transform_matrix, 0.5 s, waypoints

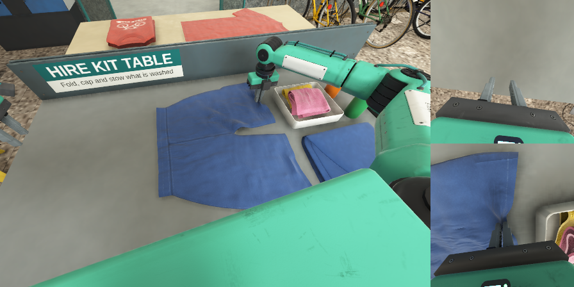R 642 -393 22, -1 -1 -100, -9 -100 1, 4. L 610 425 126, -1 -1 -100, -99 13 0, 34. Base. Camera 124 -23 545, 55 -18 -82, -32 -95 0
right matrix: 0.996 -0.094 -0.007 0.642 -0.094 -0.995 -0.010 -0.393 -0.006 0.011 -1.000 0.022; gripper: 0.004
left matrix: -0.132 -0.991 -0.006 0.610 -0.991 0.133 -0.010 0.425 0.010 0.005 -1.000 0.126; gripper: 0.034
base: 0.000 0.000 0.000

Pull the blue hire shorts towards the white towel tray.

right matrix: 0.985 -0.175 -0.007 0.625 -0.175 -0.985 -0.011 -0.395 -0.004 0.012 -1.000 0.020; gripper: 0.000
left matrix: -0.133 -0.991 -0.006 0.611 -0.991 0.133 -0.010 0.425 0.011 0.005 -1.000 0.126
